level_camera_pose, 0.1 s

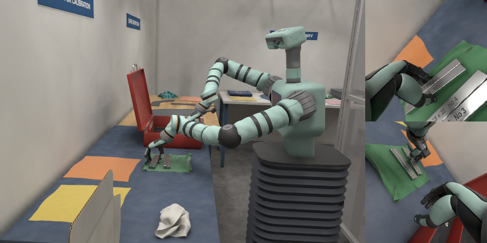R 61 429 1570, 8 100 1, -97 8 -21, 24, tips 13 21 104, 18 58 105, 3 58 105. L -108 515 1406, 0 100 0, 100 0 0, 23, tips 8 -20 105, 20 -55 106, 2 -57 106. Base. Camera 528, 1 23 97, 100 -4 0
R515607642508600501403508479024t500500500i500500500m500500500 L473629601500600500600500500023t500500500i500500500m500500500 B500500500

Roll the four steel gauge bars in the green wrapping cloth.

L473628601500600500600500500009t509459481i497524489m502517493
